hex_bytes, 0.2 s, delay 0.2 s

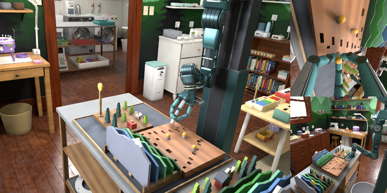R 184 558 1084, -48 79 -38, -84 -54 -3, 13, tips 0 -15 151, 12 7 151, -13 7 152. Base. Camera 645, 3 39 92, 100 -6 0

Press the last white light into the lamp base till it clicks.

94672B7DB8EF70F9CBD46800800800800800800800800800800800800
